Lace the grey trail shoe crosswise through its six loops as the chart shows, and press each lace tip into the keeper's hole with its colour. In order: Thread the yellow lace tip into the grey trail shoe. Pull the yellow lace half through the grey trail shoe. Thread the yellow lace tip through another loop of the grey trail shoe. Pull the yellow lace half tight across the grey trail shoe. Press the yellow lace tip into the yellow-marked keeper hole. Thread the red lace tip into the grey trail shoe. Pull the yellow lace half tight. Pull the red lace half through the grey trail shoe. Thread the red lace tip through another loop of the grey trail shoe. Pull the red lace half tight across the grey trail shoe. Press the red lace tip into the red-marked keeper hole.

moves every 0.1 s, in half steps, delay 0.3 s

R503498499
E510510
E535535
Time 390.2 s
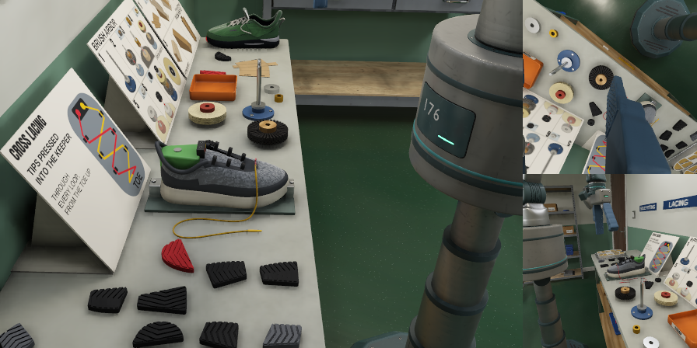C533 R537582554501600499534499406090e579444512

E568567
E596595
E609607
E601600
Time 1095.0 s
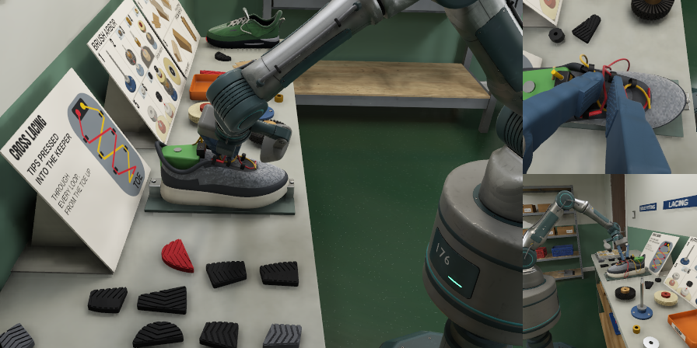C533 R489637481491575565596525485010e574539458

hold
hold
R502498499500500500490
hold
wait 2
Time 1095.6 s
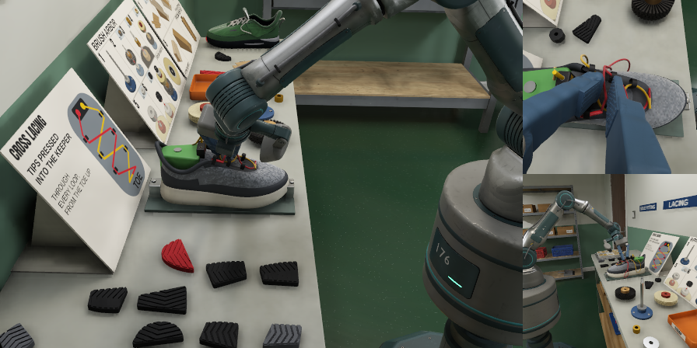C533 R489637481491575566596525485010e574539458

hold
hold
hold
hold
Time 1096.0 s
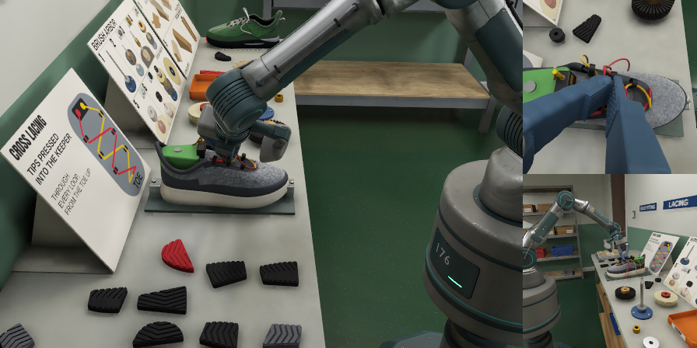C533 R489637481491575566596525485000e574539458

hold
hold
hold
hold
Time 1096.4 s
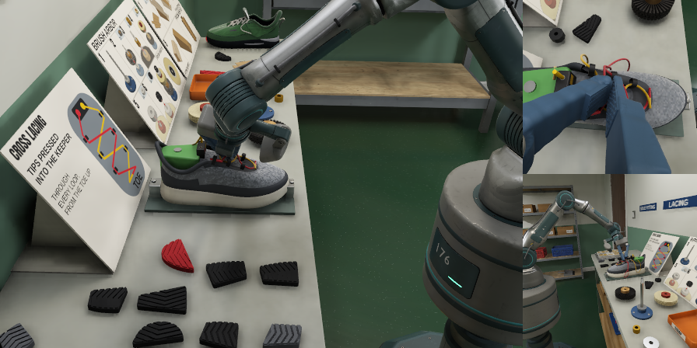C533 R489637481491575566596525485000e574539458

hold
hold
hold
hold
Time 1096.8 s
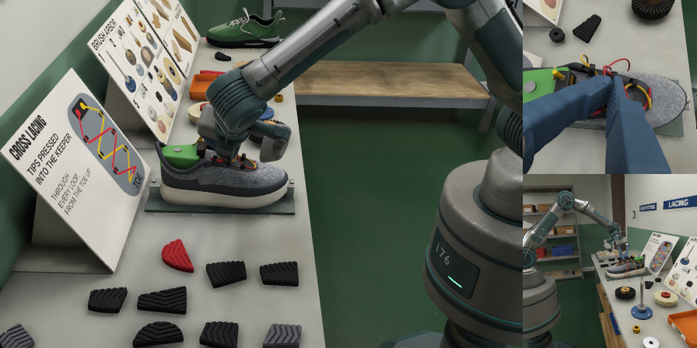C533 R489637481491575566596525485000e574539458

hold
hold
hold
hold
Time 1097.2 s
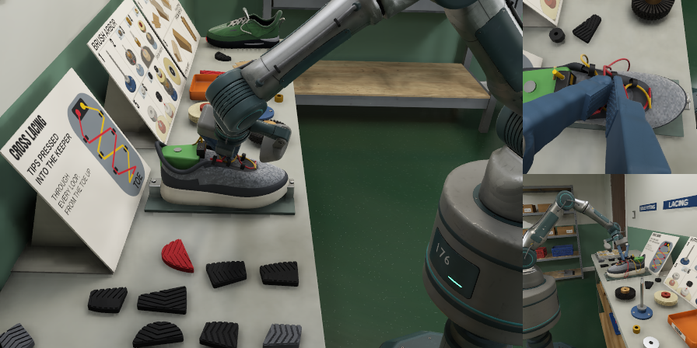C533 R489637481491575566596525485000e574539458

hold
hold
hold
hold
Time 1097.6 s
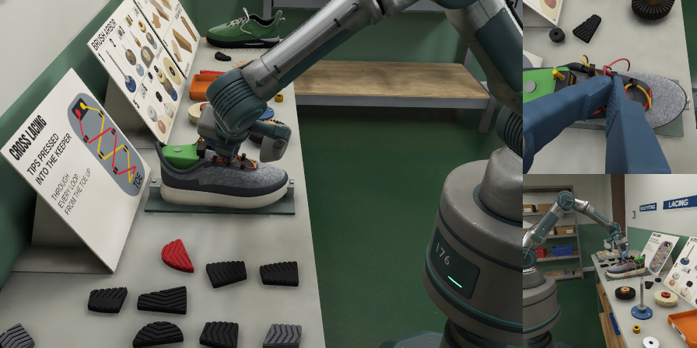C533 R489637481491575566596525485000e574539458

hold
hold
hold
hold
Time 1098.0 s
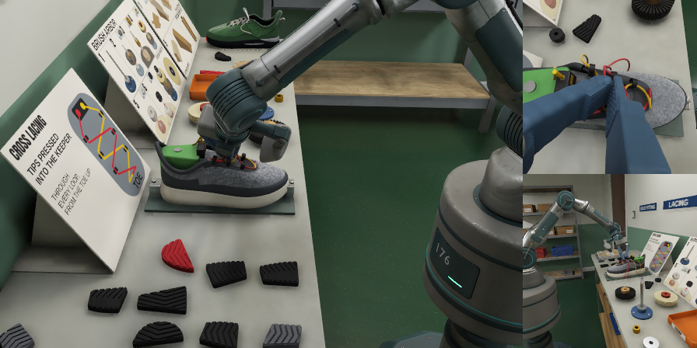C533 R489637481491575566596525485000e574539458

R504494499
R504490499
R501490497
R499490498
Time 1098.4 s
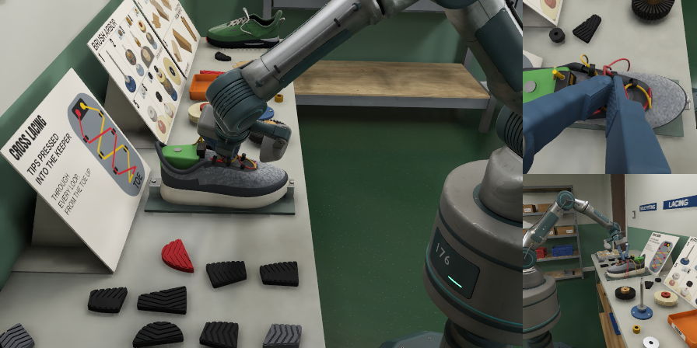C533 R489637481491575566596525485000e574539458

R497492499
R497492499
hold
hold
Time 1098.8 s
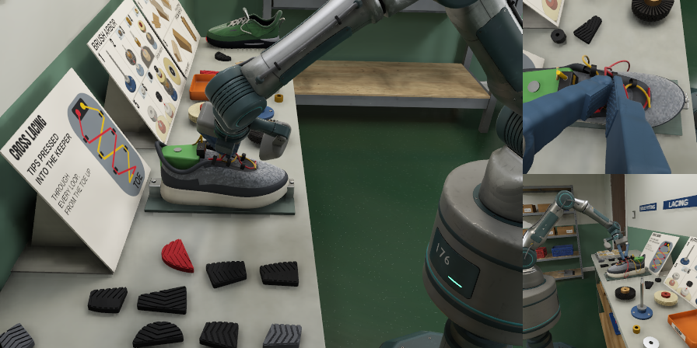C533 R489636481491575565596525485000e575539458

hold
hold
hold
hold
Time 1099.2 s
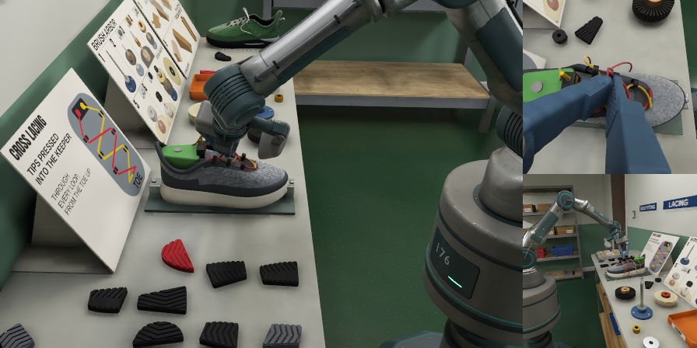C533 R488635480491575565596525485000e574539458

hold
hold
hold
hold
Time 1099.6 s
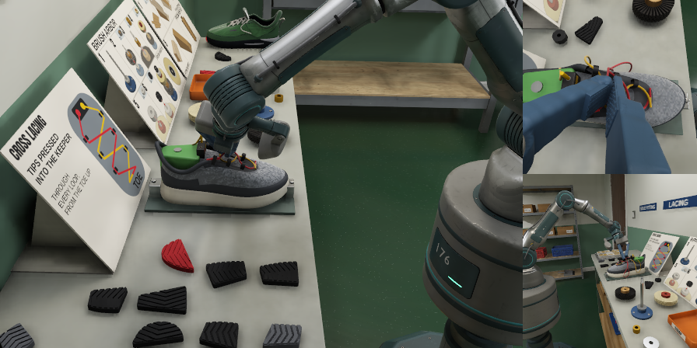C533 R488635480491575565596525485000e574539458

hold
hold
hold
hold
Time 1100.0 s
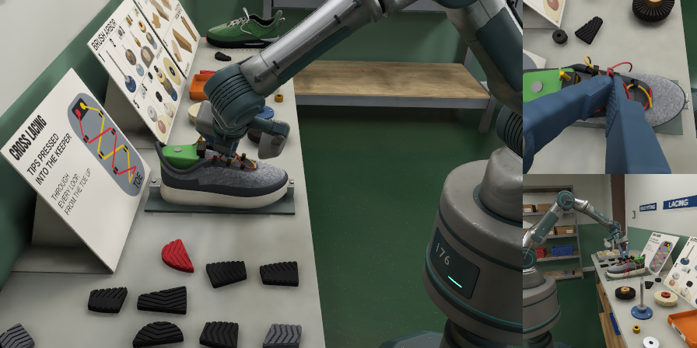C533 R488635480491575565596525485000e574539458

hold
hold
hold
hold
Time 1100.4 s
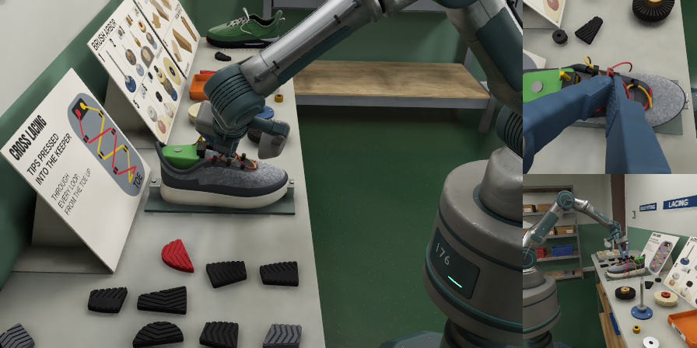C533 R488635480491575565596525485000e574539458

hold
hold
hold
hold
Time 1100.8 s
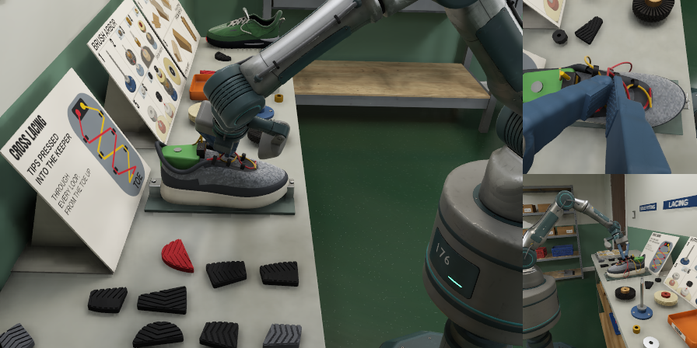C533 R488635480491575565596525485000e574539458

hold
R499496498
hold
R497496497
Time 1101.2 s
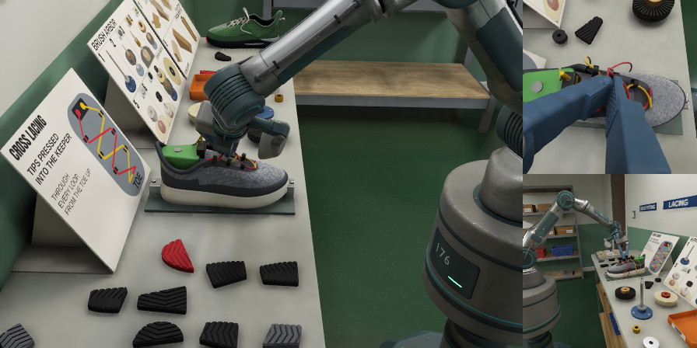C533 R488635480491575565596525485000e574539458

R497496497
R499496496
R499496498
hold
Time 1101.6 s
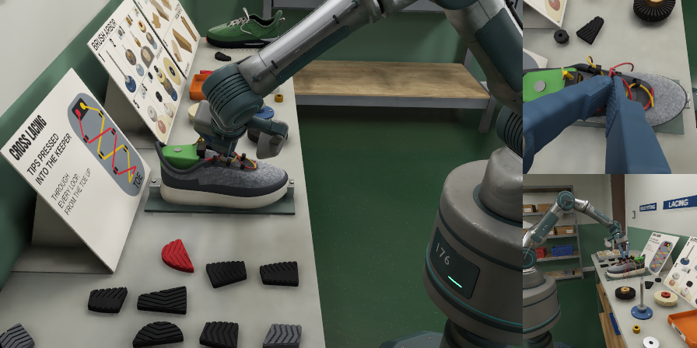C533 R487635480491575565596525485000e574540458

hold
R502498499
hold
hold
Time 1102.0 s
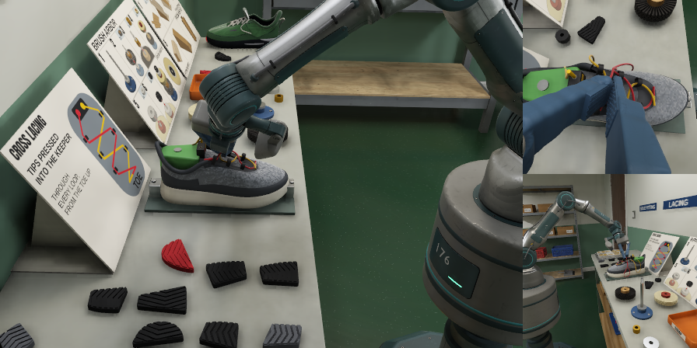C533 R487635480491575565596525485000e574540458

hold
R502496499
R500496500
R498496501
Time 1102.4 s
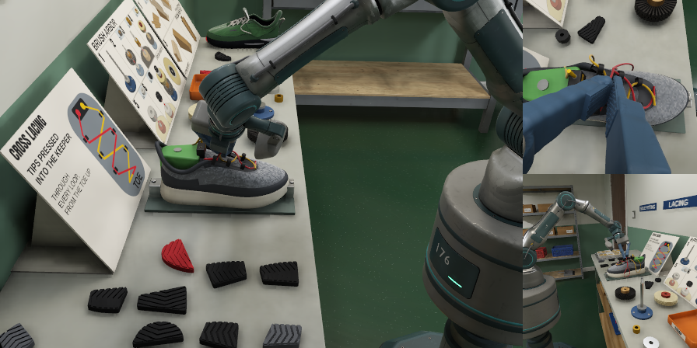C533 R486635480491575565596525485000e573540457

R499496503
hold
hold
R502498499
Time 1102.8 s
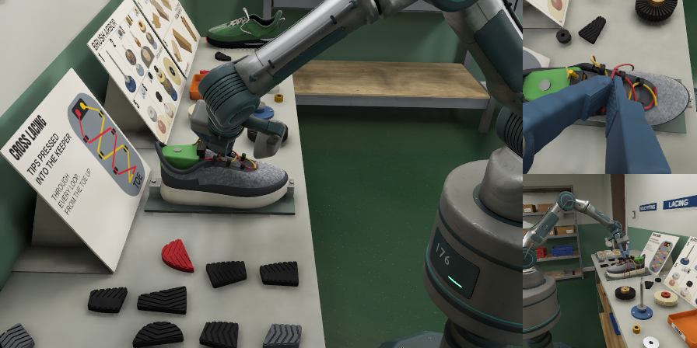C533 R486635480491575565596525485000e573540457

hold
hold
hold
R502496499500500500514
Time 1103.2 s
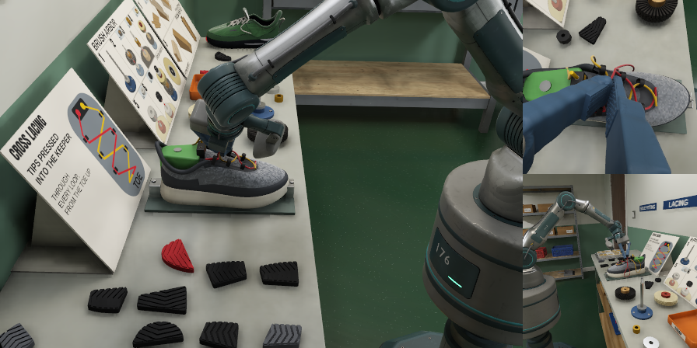C533 R486635480491575565596525485000e573540458

R502496499500500500509
hold
hold
hold
